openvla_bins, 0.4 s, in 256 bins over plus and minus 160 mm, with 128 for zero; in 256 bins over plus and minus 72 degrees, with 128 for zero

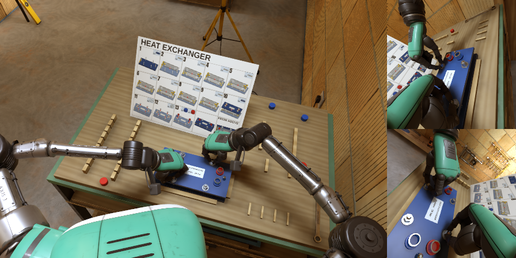R 63 102 944, -4 59 80, -90 -38 24, 0, tips 11 37 123, 17 58 124, 6 45 62, -10 43 56, -22 42 51. L -65 156 918, -4 59 81, -89 35 -30, 2, tips 18 -35 106, 18 -58 108, 7 -45 63, -10 -43 56, -22 -42 51. Base. Camera 907, 4 -59 -81

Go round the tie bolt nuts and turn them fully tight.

128 128 128 127 132 132 0 129 128 127 128 128 128 128 128 128 128 128 128 128 128 128 128 128 128 128 131 132 0 128 128 128 128 128 128 128 128 128 128 128 128 128 128 128 128 128 128
